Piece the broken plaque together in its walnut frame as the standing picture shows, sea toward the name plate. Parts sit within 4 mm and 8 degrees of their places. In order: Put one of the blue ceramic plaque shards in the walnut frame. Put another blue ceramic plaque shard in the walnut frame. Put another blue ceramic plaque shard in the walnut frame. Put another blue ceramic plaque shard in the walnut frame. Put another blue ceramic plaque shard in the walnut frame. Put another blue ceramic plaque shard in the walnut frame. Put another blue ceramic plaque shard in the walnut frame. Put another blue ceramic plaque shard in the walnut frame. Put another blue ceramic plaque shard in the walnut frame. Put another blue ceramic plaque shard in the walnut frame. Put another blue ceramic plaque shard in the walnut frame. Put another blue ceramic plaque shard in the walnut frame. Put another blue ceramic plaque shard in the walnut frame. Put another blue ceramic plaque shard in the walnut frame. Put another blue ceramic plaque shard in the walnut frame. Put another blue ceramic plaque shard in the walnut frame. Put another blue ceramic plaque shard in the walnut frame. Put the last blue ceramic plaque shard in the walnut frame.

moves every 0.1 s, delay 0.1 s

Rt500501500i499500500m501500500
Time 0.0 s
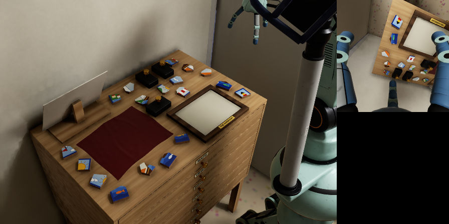C543 R586679558500600501417500444142t500418647i571541647m429541647e624608480

R499502498t500512500i490494500m510494500
R496504495
R491508490499501499500t500510499i491495499m509495499
R486513485499502499500t500507499i491495499m509495499
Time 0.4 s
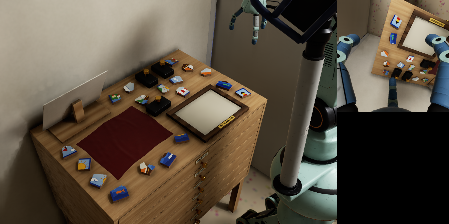C543 R585681556500600501417500445126t500429647i561535647m439535647e624608480

R482518481500503500500t500506500i490495500m510495500
R480521477500503501500t500505500i490494500m510494500
R479521475500503501500t500506500i489494500m511494500
R479521475500503500500t500507500i490494500m510494500
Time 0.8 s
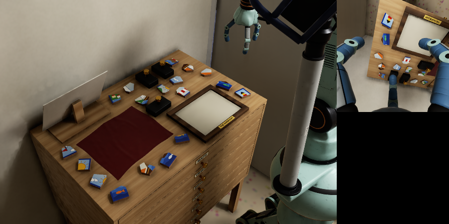C543 R577689547500600500415500448104t500437647i550529647m450529647e624607478

R479522476500503500500t500508500i490494500m510494500
R478522476500503500500t500509500i490494500m510494500
R478521476500503501500t500509500i490494500m510494500
R478522475499503501500t500509500i490494500m510494500
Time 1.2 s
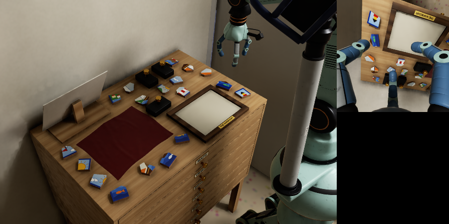C543 R567698537501600501412501452078t500447646i538522647m462522647e623607477

R479522475499503500500t500511500i496497500m504497500
R479521476500503500500t500512500i496497500m504497500
R479522475500503501500t500512500
R479522476500503501500t500504499i491495498m508495498
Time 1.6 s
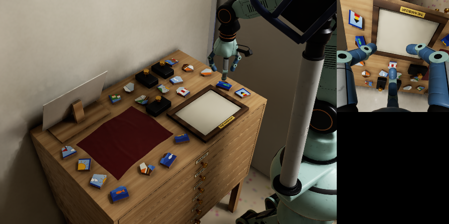C543 R558708526501600501410501456058t500461647i531518647m469518647e620608478

R478522476t500514496i478488492m522488492
R478522475499503501500t500507499i492496498m508496498
R479521475499503501500t500500501i507504502m494504502
R479521476500503500500
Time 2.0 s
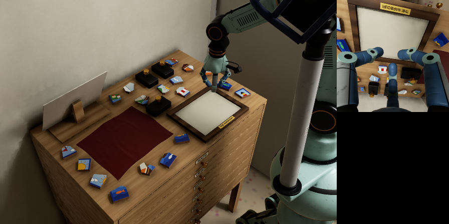C543 R548718515500600500408500461030t500472645i517510643m482510643e614609480

R478522475500503500500
R478522476500503501500
R478522475500503501500
R479522476499503501500
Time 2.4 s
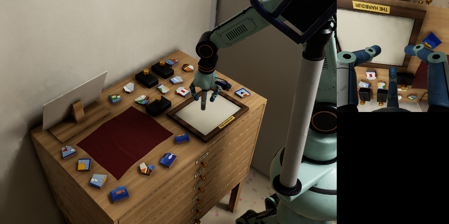C543 R539728504501600501406501465050t500467646i529516646m472516646e605612481

R479522476499503501500
R479522476500503500500
R479522475500502500500
R478522475500503501500
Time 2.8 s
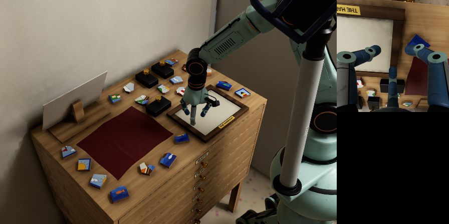C543 R529737493501600500405501469051t500467646i529517646m471517646e594617481

R481516478
R483509481499502501500
R488503487
R494501493500501500500
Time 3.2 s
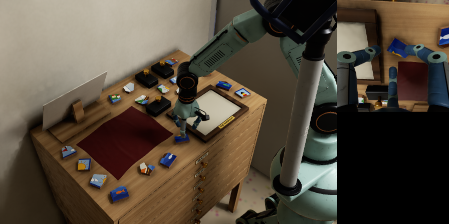C543 R521743484500600500404500472051t500467646i529517646m471517646e585622478

R497500497
hold
hold
hold
R500504498
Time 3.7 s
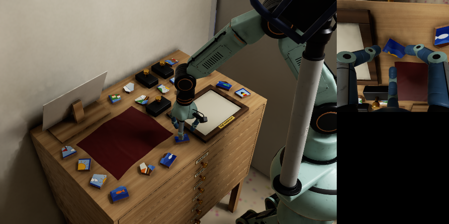C543 R520743483500600500404500473051t500467646i529517646m471517646e583622477

R500509497
R500513498
R500514499
R500512500
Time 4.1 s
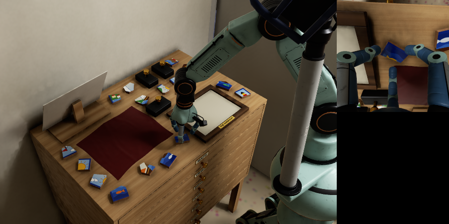C543 R520748482500600500404500473051t500467646i529517646m471517646e581624477

R501511500
R500508500
R500506500
hold
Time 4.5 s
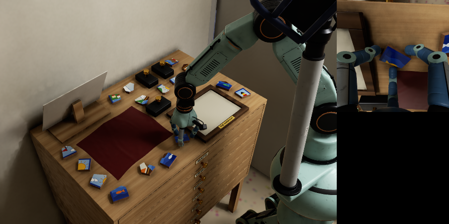C543 R520752482500600500404500473051t500467646i529517646m471517646e579626478

R500501500
Rt500505500i495497500m505497500
Rt500511500i490494500m510494500
Rt500511500i490494500m510494500
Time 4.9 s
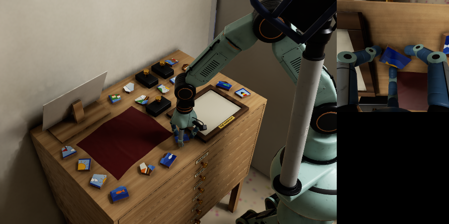C543 R520752482500600500404500473046t500469646i527515647m473515647e578626478

Rt500511500i490494500m510494500
Rt500501499i497499498m503499498
Rt500503498i492497496m508496496
Rt500503497m508496495
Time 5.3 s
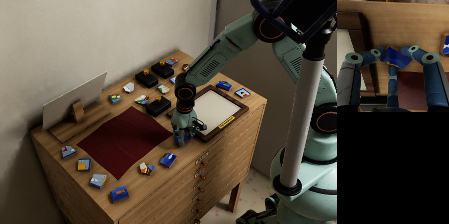C543 R520752482500600500404500473036t500475647i523512648m477513648e578626478

hold
Rm508497497
Ri493498497
hold
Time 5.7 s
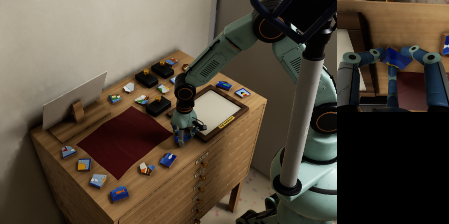C543 R520752482500600500404500473035t500475646i523512647m477512646e578626478

R500499500
R500494500
R501488501500499500500
R505482504500498500500
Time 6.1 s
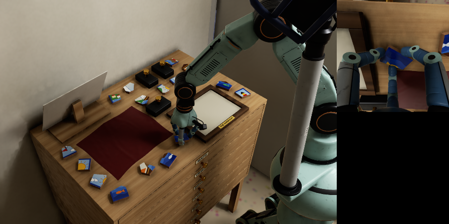C543 R520751482500600500404500473035t500475646i523512646m477512646e579626478

R511478508500497500500
R521480516500495500500
R531485523500492500500
R538492529500490500500
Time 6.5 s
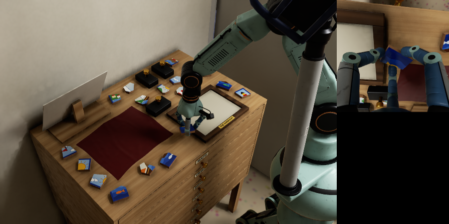C543 R527742487500600500406500467035t500475646i523512646m477512646e587620479

R542497532500489499500
R543500533500489499500
R544500533500489499500
R543500533500489500500
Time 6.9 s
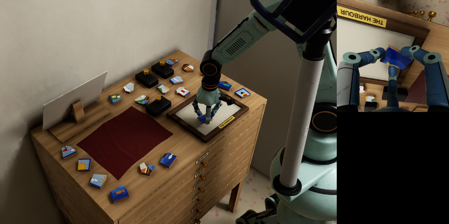C543 R545741501500600500413499451035t500475646i523512646m477512646e599615482

R543500533500489500500
R544501533501489499500t500503499i492498497m509498497
R542503532501489499500
R536504528500490499500
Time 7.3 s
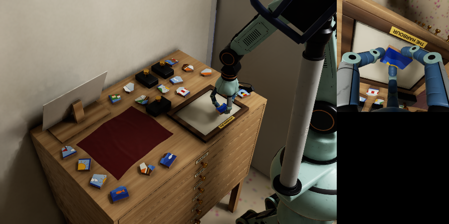C543 R564741516499600500422499437035t500475646i523512646m477513646e609612485

R530505523501492499500
R519504515501495499500
R510503507i492499497m508497497
R504502503500499500500
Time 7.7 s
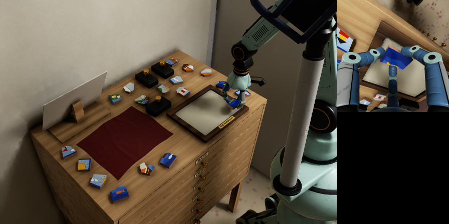C543 R575743524500600500429499430035t500475646i523512646m478513646e613612487

hold
R500500500501500499500i492498498
Rt500502500
hold
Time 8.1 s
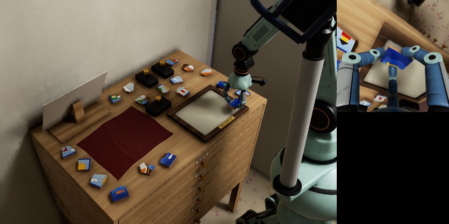C543 R576744525500600500429500429035t500475646i523513646m477513646e613612488

R500500501i491498497
R500502502
R501504503t500502499
R501506502m509498497
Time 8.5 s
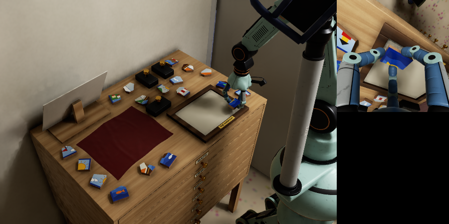C543 R576744525500600500429501429036t500475646i523513646m477513646e613612488

R500506500i492499498
R500507499
R500508500500500501500
R500507500
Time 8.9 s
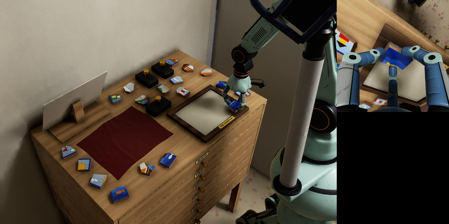C543 R576747525500600500429500429036t500475646i523513646m477513646e611613490

R500505500i491498497
R502503500
R503501500
hold
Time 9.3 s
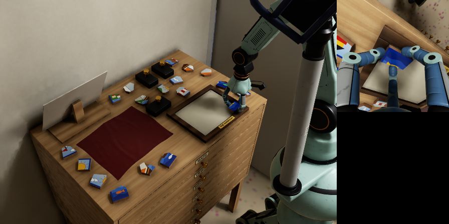C543 R577749525500600500429500429036t500475646i523513646m477513646e610614491

Ri494499499m507498498
Rt500501500i498500500m502499500
Rt500499500i501501500m499501500
Rt500496500i503502500m497502500
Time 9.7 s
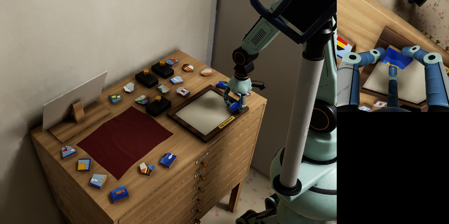C543 R577749525500600500429500429036t500475646i523513647m477513647e610614491

Rt500496500i503502500
hold
Ri502501500
hold
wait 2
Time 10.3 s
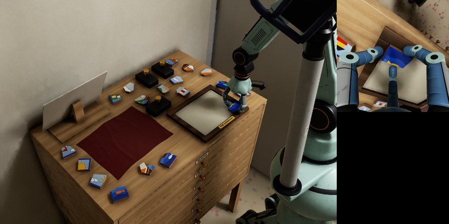C543 R577749525500600500429500429044t500471646i526515646m474515647e610614491

R500497500t500492500i507504500m493504500
R500494501t500491500
R499491505500501500500i505503500
R497489512500503500500
R495490523500506500500
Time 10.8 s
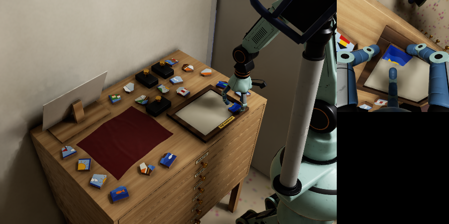C543 R577747526500600500429500430058t500463646i532519646m468519647e611613490

R493492533500509500500
R491496540500511499500
R490500546500513499500
R489502547500513500500
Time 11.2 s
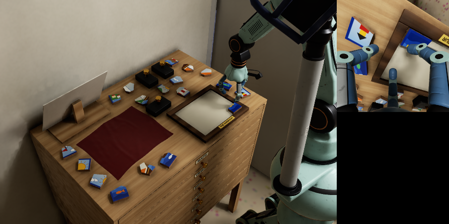C543 R574743539500600500421500439060t500462646i533519646m467519647e610615495

R489504546501512500500
R491505539501511500500
R493506532501509500500
R496506520501506501500
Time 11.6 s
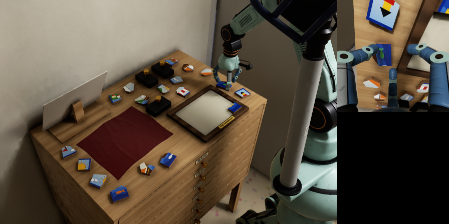C543 R570745559500600499411500455060t500462646i533519646m467519647e605623507

R498504510501503501500
R499502504
hold
R500500500500500500500
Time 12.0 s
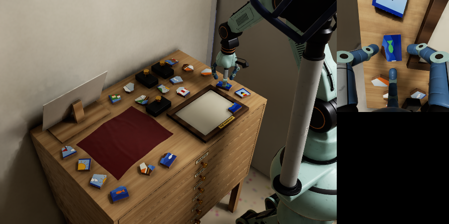C543 R568746565500600500408500460060t500462646i533519646m467519647e603626511

hold
hold
R500504501
R500508502
R500511502
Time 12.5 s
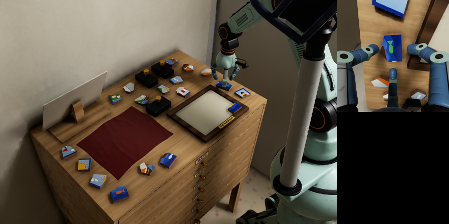C543 R568748565500600500408500460060t500462646i533519646m467519647e603626511

R501511501
R500509500
R500506499
R500503499
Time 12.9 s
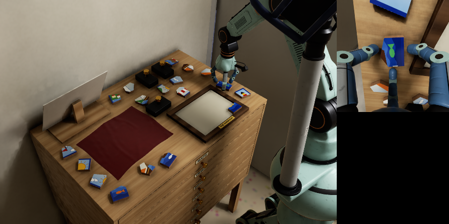C543 R569752566500600500408500460060t500462646i533519646m467519647e602628513

hold
Rt500505500i495497500m506497499
Rt500511500i490494500m511494499
Rt500511500i490494500m511494500
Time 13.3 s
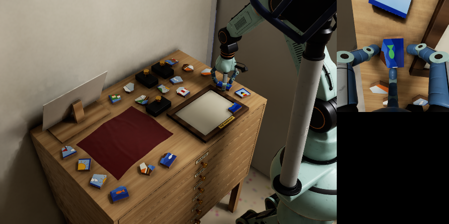C543 R569752565500600500408500460055t500465646i530518647m470518647e602629514

Rt500505500i490494500m507496500
Rt500501499i497498498m502498498
Rt500505498i493496497m507495497
hold
Ri494496497
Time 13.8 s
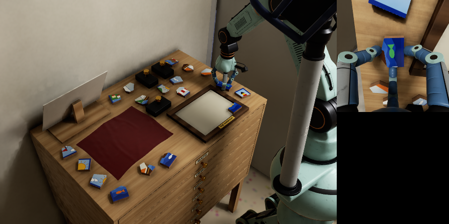C543 R569752565500600500408500460046t500468647i526516647m473515647e602628514

Rm506497498
hold
hold
R500495500
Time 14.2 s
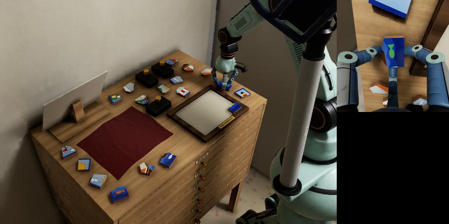C543 R569752565500600500408500460046t500468647i526515646m474516647e602628514

R500489499500499500500
R499484493500495500500
R498481485500489500500
R496482470500479500500
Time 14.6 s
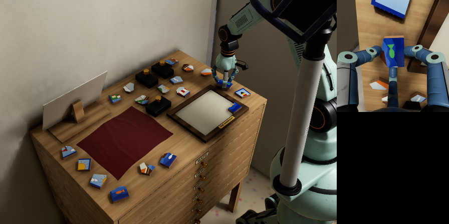C543 R568748564500600500410500457046t500468647i526515646m474516646e603626511

R494486456500469500500
R493492445499461500500i495495498m505496498
R493498440499457500500
R492501439499457500500
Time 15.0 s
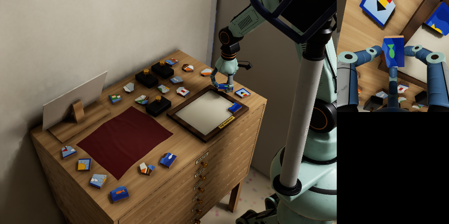C543 R566742546500600500436500423046t500468647i526515646m474516646e605618499

R492502440499458500500
R494504447499462500500
R495505458499469500500
R496504473499480500500
